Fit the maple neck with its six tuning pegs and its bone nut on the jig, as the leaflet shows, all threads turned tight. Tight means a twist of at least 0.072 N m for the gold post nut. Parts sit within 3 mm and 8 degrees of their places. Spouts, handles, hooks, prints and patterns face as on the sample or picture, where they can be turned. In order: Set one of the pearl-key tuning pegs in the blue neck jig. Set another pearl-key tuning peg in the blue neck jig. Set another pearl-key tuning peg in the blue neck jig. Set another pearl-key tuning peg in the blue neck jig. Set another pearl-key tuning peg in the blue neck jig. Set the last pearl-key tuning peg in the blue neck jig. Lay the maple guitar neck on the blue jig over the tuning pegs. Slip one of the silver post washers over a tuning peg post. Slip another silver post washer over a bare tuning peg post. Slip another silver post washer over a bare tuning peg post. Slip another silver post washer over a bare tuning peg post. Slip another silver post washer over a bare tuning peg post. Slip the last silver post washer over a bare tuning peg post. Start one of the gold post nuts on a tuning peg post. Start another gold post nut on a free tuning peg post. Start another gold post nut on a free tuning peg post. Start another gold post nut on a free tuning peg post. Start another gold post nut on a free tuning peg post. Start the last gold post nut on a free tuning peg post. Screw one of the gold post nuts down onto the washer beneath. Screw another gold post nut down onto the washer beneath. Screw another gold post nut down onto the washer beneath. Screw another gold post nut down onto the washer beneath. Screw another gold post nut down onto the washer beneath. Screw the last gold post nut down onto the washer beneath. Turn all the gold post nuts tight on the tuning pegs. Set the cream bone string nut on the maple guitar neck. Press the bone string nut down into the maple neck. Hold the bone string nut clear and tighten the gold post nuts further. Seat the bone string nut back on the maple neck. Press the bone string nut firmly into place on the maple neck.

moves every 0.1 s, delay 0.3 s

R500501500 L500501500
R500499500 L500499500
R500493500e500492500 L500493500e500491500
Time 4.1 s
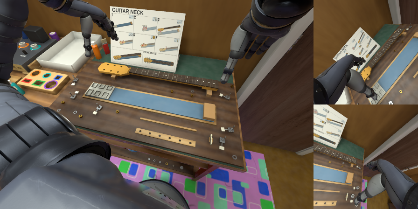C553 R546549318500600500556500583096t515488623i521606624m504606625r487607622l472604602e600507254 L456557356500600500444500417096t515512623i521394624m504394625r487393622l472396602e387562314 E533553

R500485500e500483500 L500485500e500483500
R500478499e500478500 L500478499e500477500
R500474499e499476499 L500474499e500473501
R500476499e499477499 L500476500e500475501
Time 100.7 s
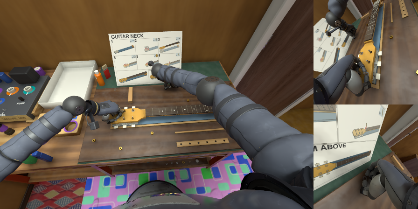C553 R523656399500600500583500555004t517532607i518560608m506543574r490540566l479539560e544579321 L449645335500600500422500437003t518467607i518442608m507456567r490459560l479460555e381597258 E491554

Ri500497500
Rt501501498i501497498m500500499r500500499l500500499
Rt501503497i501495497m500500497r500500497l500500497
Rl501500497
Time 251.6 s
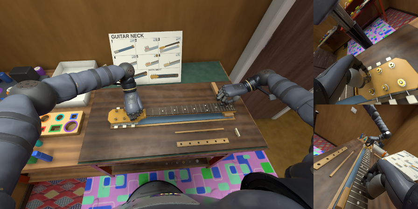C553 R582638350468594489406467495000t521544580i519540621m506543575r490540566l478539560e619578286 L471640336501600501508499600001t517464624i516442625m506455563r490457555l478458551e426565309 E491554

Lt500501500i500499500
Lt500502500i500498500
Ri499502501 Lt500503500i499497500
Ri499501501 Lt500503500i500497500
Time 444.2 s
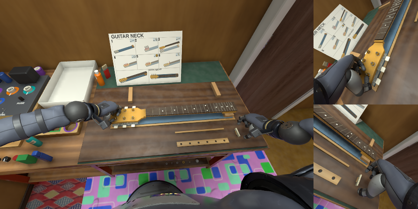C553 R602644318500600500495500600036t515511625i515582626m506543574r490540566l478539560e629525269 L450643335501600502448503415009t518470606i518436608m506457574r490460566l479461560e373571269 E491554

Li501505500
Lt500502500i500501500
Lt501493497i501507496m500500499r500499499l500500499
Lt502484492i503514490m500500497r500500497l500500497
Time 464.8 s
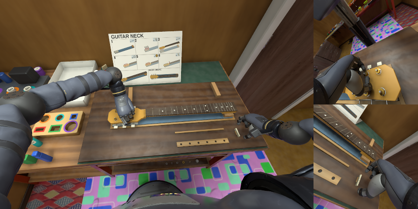C553 R602644318500600500495500600036t515511625i515582626m506543574r490540566l478539560e629525269 L461644335501600498463502593010t518471607i517435608m506456570r490460562l478460555e411572302 E491554

L506494501500487500500r500500502
L511497501500477500500r500500502l500500502e489499496
L515500501500468500500e483500492
L518501502500463500500l501500501e480502488
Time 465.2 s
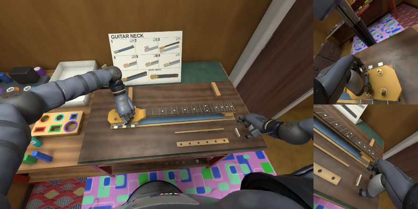C553 R602644318500600500495500600036t515511625i515582626m506543574r490540566l478539560e629525269 L462642335501600498459502591009t518470607i517435608m506456574r490460564l478460557e409572301 E491554

L517502502500466500500l501501501e482503488
L513503502500473499500e485501490
L507507501500484499500e492504494
L503509500500494500500t500495500i501506500
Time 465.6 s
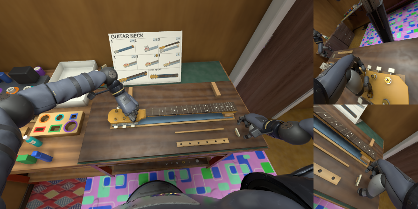C553 R602644318500600500495500600036t515511625i515582626m506543574r490540566l478539560e629526269 L469642336502600498422502562009t517470607i517435608m506456574r490460566l479460559e402572298 E491554

L501507500
L500504500i501506500
Lt500502500i501506500
Li500506500
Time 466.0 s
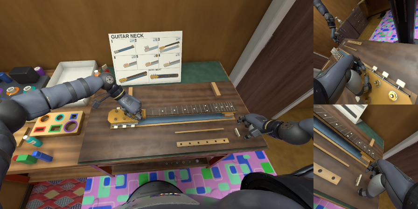C553 R602644318500600500495500600036t515511625i515582626m506543574r490540566l478539560e629525269 L472644336502600499411502545006t517468607i518438608m506456574r490460566l479461560e400573296 E491554

Lt501497498i501505497m500500499l500500499
Lt502486493i503512491m500500497r500499498l500500498
Lt502478487i504518485r500500497l501500497
L499501500500501500500t503478486i505520484m500500497r500500497
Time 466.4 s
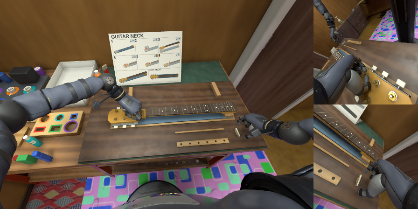C553 R602644318500600500495500600036t515511625i515582626m506543574r490540566l478539560e629525269 L472644336502600499411502546005t517469607i518444609m506456574r490460566l479461560e400573296 E491554

L500501500500506500500t503476485i506522483m500500497r500500497l501499497
L500501499500511500500i505522483m500500497r500500497
L500501499500517500500m500500497r500500497l500500498
L500501499500522500500t502477485m500500497r500500497l500500498
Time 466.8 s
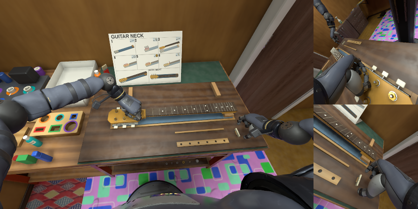C553 R602644318500600500495500600036t515511625i515582626m506543574r490540566l478539560e629525269 L472644336502600499413502549002t518467606i518443609m506456570r490460562l479461556e401574297 E491554

L500501499500524500500
L500501499500523500500i506523482m500500497r500499497l500499498e522497512
L500501498500523500500
L499501498500523500500
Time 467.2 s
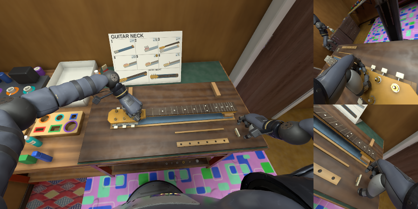C553 R602644318500600500495500600036t515511625i515582626m506543574r490540566l478539560e629525269 L472644336502600498427503569002t520466607i518443609m507456567r491460559l479461554e408574300 E491554

L499502499500519500500m500499498r499499499l500499499
L499502499500513501500
L499502499500507501500
Lr500498499l500499499
